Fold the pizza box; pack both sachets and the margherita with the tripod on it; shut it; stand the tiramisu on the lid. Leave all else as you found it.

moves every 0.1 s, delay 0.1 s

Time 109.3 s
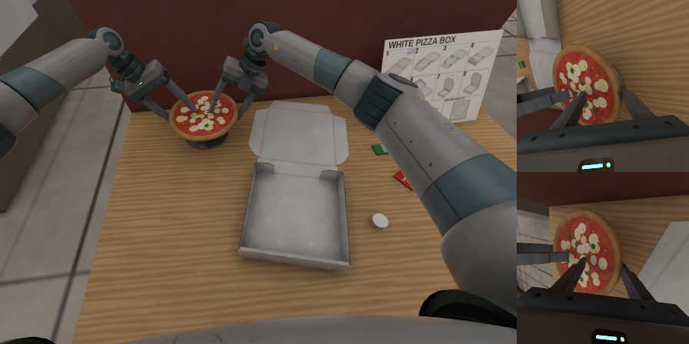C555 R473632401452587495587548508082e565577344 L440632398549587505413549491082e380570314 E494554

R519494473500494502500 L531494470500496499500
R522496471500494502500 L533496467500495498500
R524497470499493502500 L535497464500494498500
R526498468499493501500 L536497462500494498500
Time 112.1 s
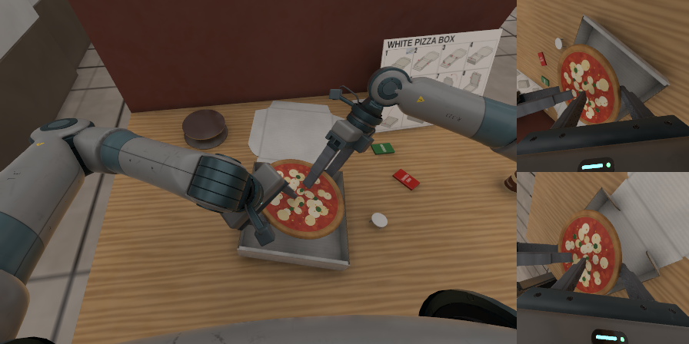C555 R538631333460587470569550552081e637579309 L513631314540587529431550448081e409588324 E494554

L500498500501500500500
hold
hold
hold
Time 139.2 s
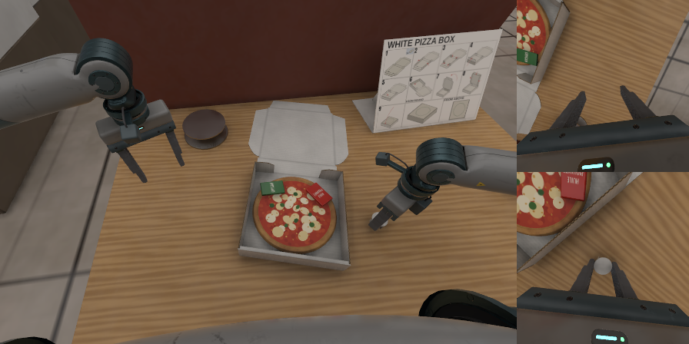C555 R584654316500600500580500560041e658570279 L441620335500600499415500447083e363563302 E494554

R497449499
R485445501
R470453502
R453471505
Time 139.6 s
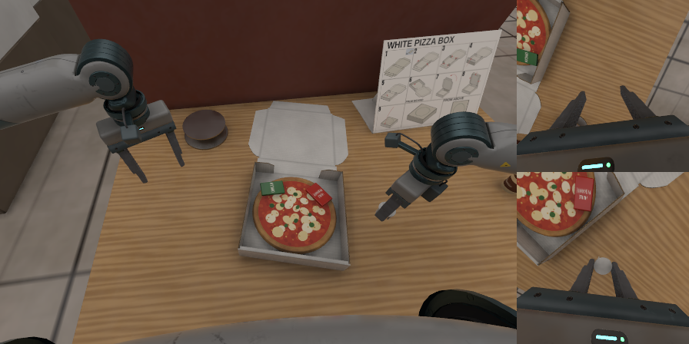C555 R581637317500600500580500560041e659565280 L441620335500600500415500447083e363564303 E494554

R441487507
R435496508e449526572
R434499508e443523569
R434499508e439520564
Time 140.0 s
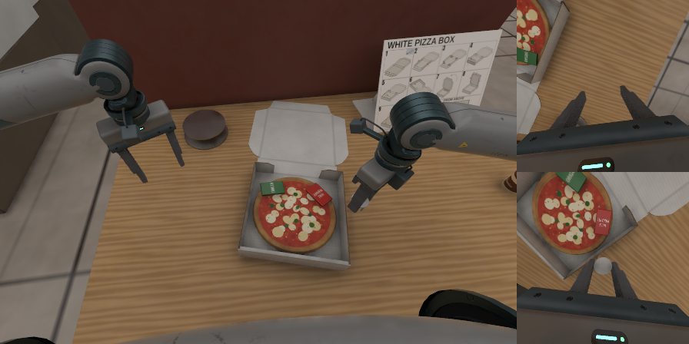C555 R560632319500600500580500560041e646572301 L441621334500600499415500447083e363564302 E494554

R435500507e435519557
R435502507e433514551
R438507507e437504544
R453524505e454509527
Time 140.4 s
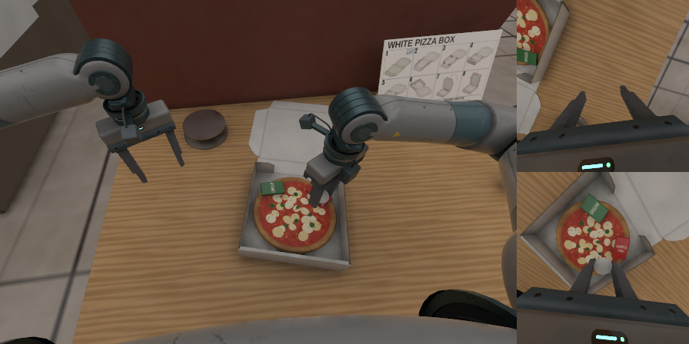C555 R539632322500600499580500560041e623578323 L441620334500600499415500447083e364563302 E494554

R470539503
R487534500
hold
hold
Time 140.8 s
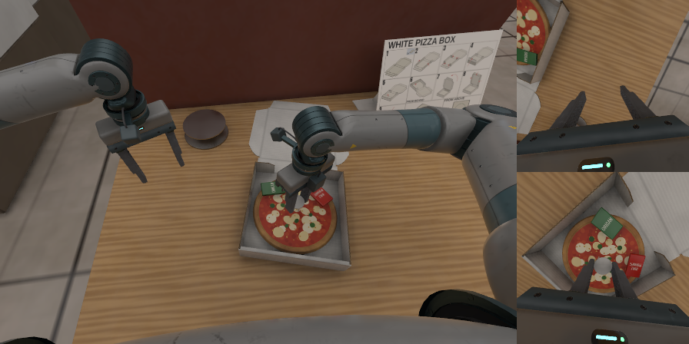C555 R526644323501600499580500560041e610584330 L441620334500600499415500447083e364563302 E494554

R501500499
hold
R500501499
R500509499
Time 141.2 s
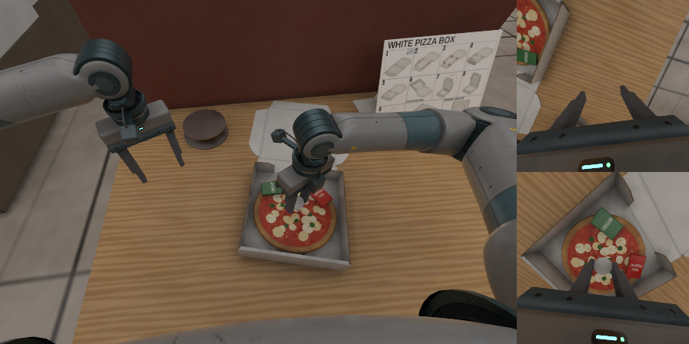C555 R526644324500600500580500560041e610584329 L441620334500600499415500447083e364563302 E494554

R501518499
R501520499
R501515500
R500508500
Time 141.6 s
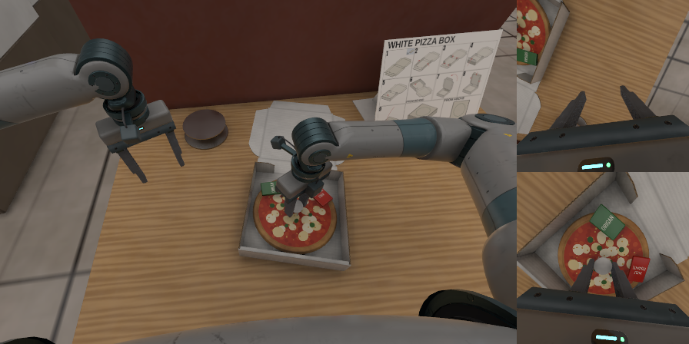C555 R526650324500600499580500560041e610587328 L441620334500600499415500447083e364563302 E494554

R500503499501500500513
hold
hold
hold
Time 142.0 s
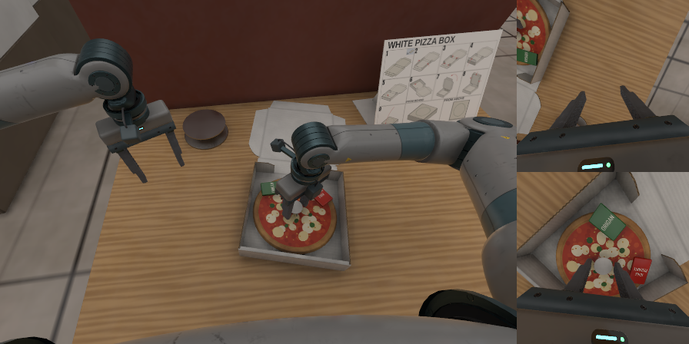C555 R526652324500600500580500560054e610589327 L441620334500600499415500447083e364563302 E494554

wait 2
R500488499 L501503522501506499500
R500476500 L502507546501512499500
R499459503 L502510562501516498500e520501519
R499450508499501500505 L503511565501516498500
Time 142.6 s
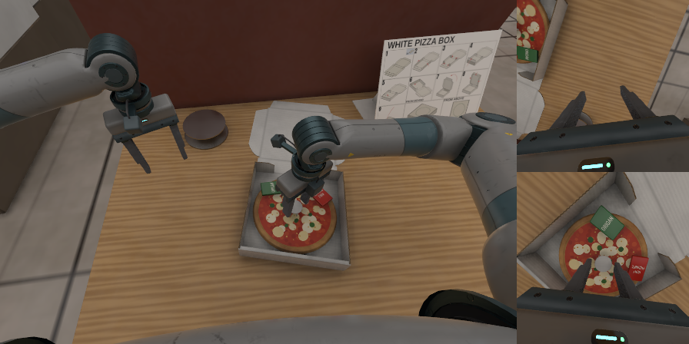C555 R526646324500600501580500560054e610587328 L441622345501600500411501455083e366564304 E494554

R496455525499505500500 L502510565501516498500
R493470542499508501505e495476510 L502509564502516498500
R491485556499510501500 L502509565502516498500
R490492562500511502504 L502510566502516498500
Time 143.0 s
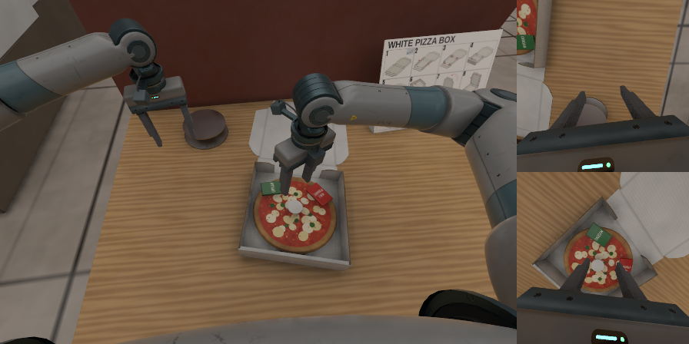C555 R524632335499600499584501555063e609577333 L442626368504600499404504474083e374565312 E494554

R490496564500512502500 L502510566502517498500
R490497564500512502505 L502508564502517498500
R489497563500512502500 L502503561503516498500
R489497563501511502504 L502497555503514499500
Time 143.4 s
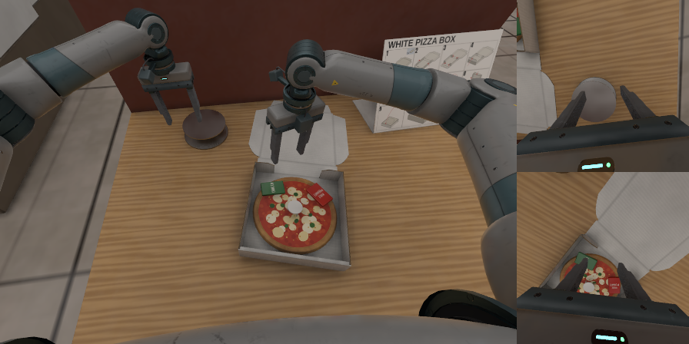C555 R520631358497600498591504542072e604574335 L443630392507600498400507494083e388565321 E494554

R489497563501511502500 L501495537
R490497564501512501504 L501496517502504500500
R489497564501512501500
R489497563501512501504
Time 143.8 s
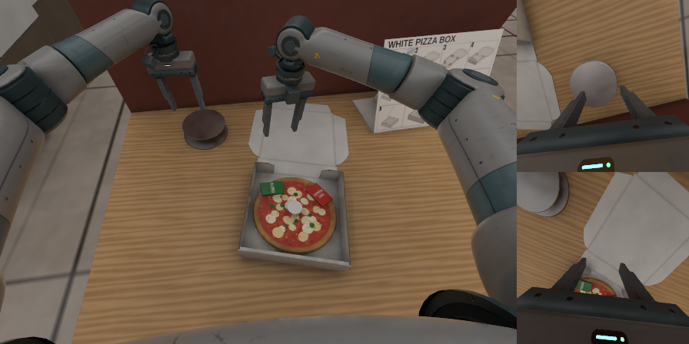C555 R516630378495600497595506530080e594572339 L443629404508600499400508504083e401564327 E494554

R489497564501512502500
R490498560501511502500
R494499541
R497499519502503500500
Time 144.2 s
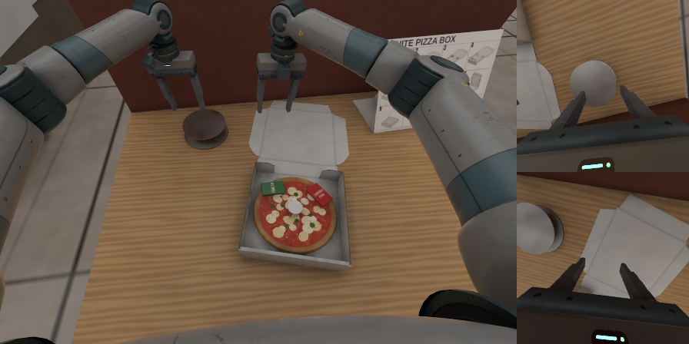C555 R512629403492600497599509514084e580568344 L443629404508600500400508505083e401564327 E494554

hold
hold
hold
hold
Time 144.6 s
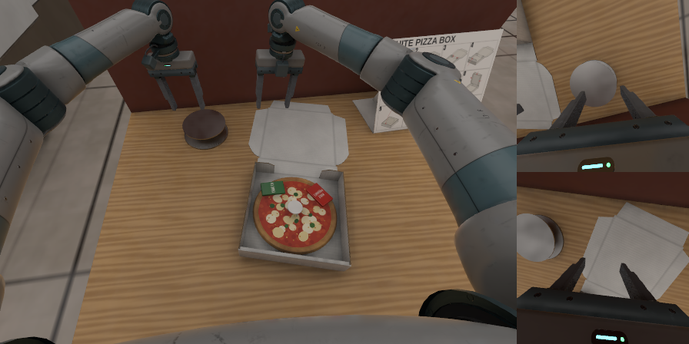C555 R512629406492600499599508513084e576567345 L443629404508600500400508505083e401564327 E494554

hold
R500500499
hold
hold
R500499499
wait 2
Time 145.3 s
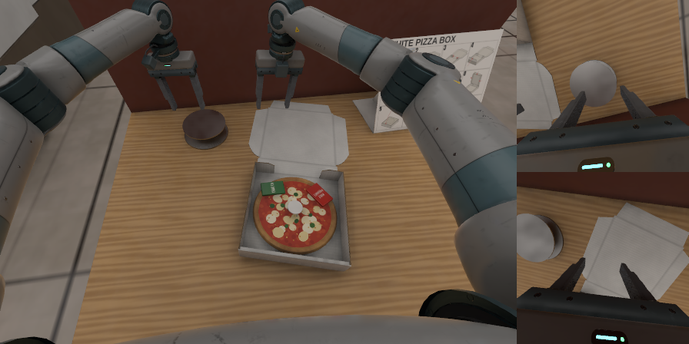C555 R512629406492600499599508513084e576568345 L443629404508600500400508505083e401564327 E494554

B498497496
B491487486
B481474473
B473464462
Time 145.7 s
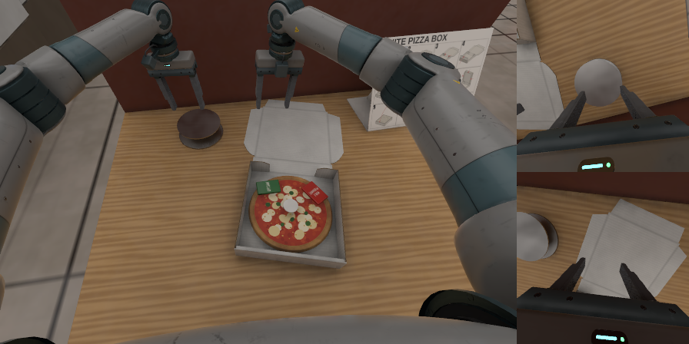C555 R513629406493600499599507513084e575567345 L444630403509600499401509505083e401563325 E494554

B470459457
B472461458
B477469467
B486482479
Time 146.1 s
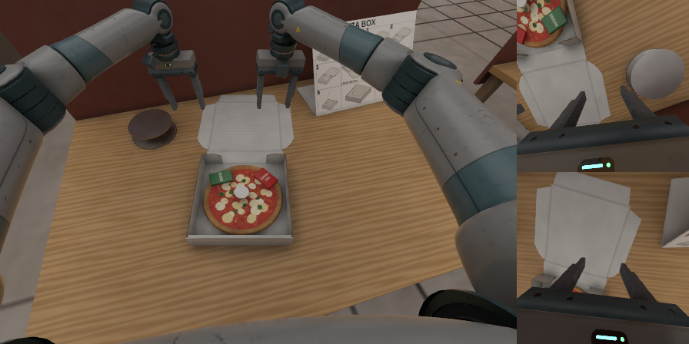C555 R511629407491600499599509513084e570568347 L442628404507600500400507505083e395564327 E494554

hold
hold
hold
hold
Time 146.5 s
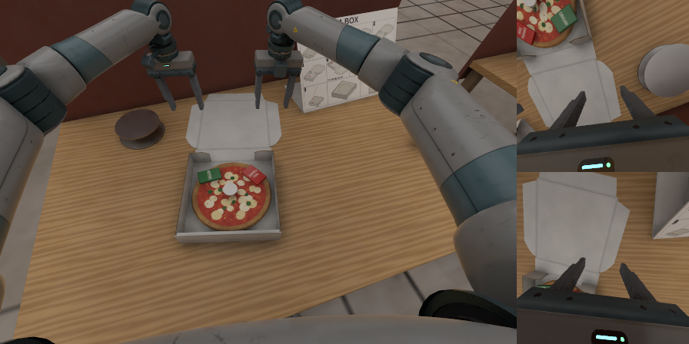C555 R511629407492600499599508513084e576568345 L442630404508600499400508505083e402564327 E494554

hold
L503496497
Le505496503
hold
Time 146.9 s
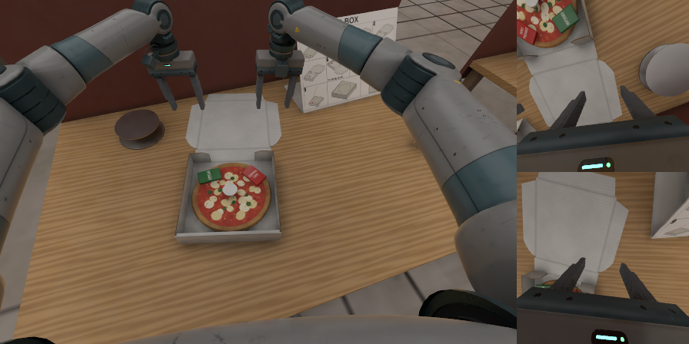C555 R512629407492600499599508513084e575568345 L443629404508600500400508505083e400564327 E494554

hold
hold
hold
hold
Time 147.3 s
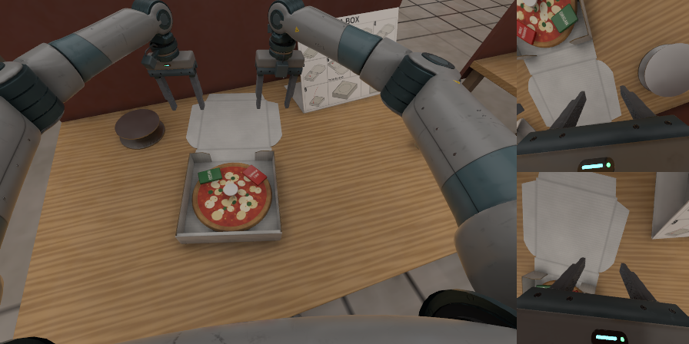C555 R512629406492600499599508513084e576568345 L443629404508600500400508505083e401562327 E494554

R503517499 L500517499
R505534500 L500535499
R505546500 L500546499
R502544500 L501545500
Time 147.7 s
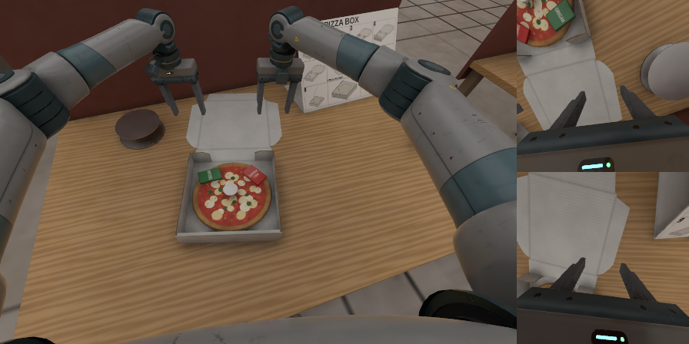C555 R513637407492600499599508513084e576570345 L443637404508600499400508505083e401565327 E494554

R500543499 L501542499
R500540498 L501540498
R500532498 L500532498
R500522498 L500523498
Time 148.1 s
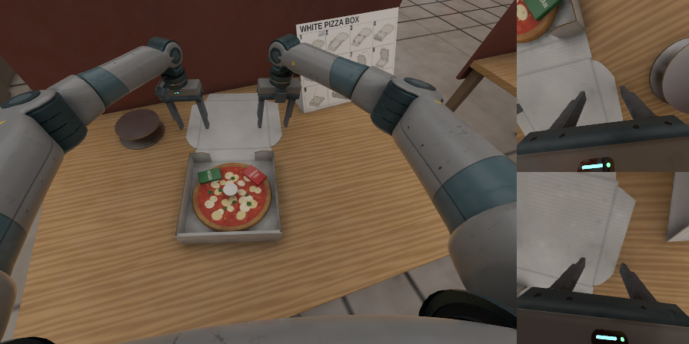C555 R513653407492600498599508513084e574578343 L443653404508600499400508505083e404574326 E494554

R500511499 L500511499
hold
L500502498
L500502498500500500500
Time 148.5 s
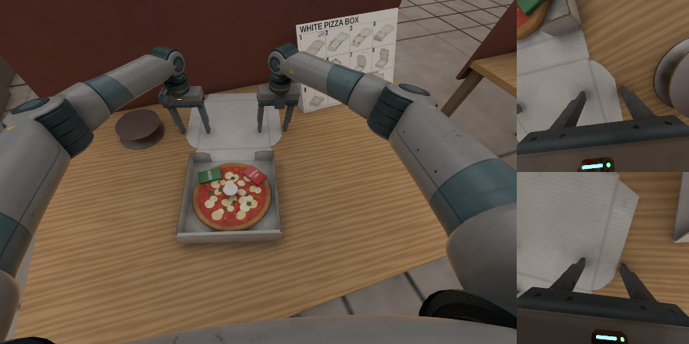C555 R513657407492600499599508513084e573581343 L443657405508600500400508505083e406578326 E494554

hold
L501501498
R497501499 L504501498e506498503
R493500499 L508500498
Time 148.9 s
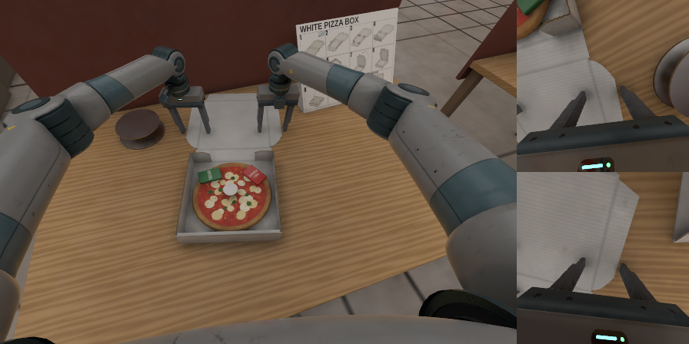C555 R513657407493600499599507513084e573581343 L443657405507600500400507505083e406578326 E494554

R491500499 L510499499
R491500498 L510499499
R494500498 L507499499
R495500498501500502500 L505499499502500499500
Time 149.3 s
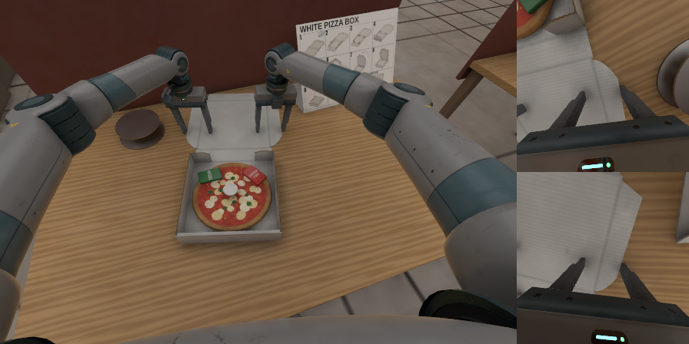C555 R511657407493600499599507512085e571581343 L445657404506600500400506505084e407576327 E494554

R496499498508500503500 L505499499508500498500
R496499498515500504500 L504498499515499497500
R496498498520501504500 L504498499520499497500
R496498498521501505500 L504498498521499497500
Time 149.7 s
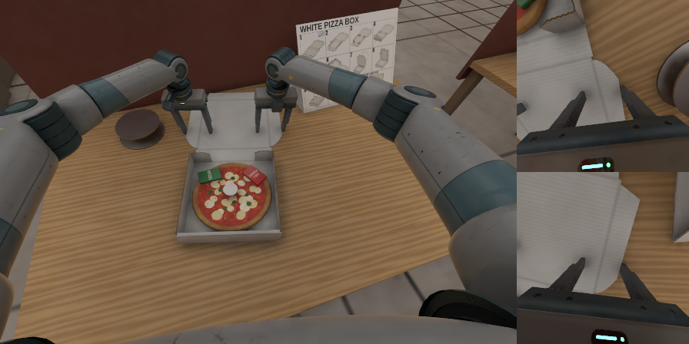C555 R511657407493599511599506512085e576582342 L445657405506599512400506504084e401577324 E494554

R496498497519501505500 L504498498520500497500
R496498497516501505500 L505498498517500497500
R496499498510503503500 L505498498511497497500
R496499500505505503500 L505499500505494498500
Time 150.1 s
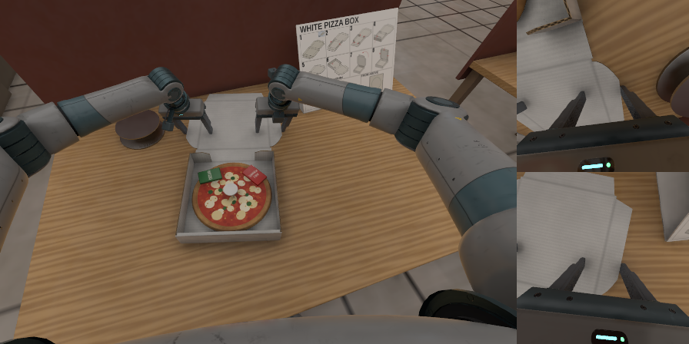C555 R511656407490593534599506512084e588585338 L445656404507593535400506504084e387581316 E494554

R495499502501508502500 L505499502501492498500
R495499502500509501500 L506499503500491499500
R493498502500506498500 L508498503500494502500e514498509
R491496501500503494500 L510496502500497506500e519494513
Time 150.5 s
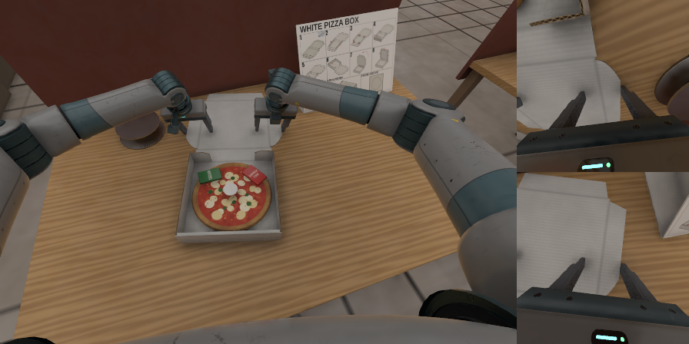C555 R511656408494593537600505502085e587586338 L445656405502593538400505494085e387582316 E494554

R490494501500500491500 L511494501499500509500
R489492499500499490500 L512493500499501510500
R488490498501499493500 L512495500499501509500
R487487498501499499500 L511498499500501508500
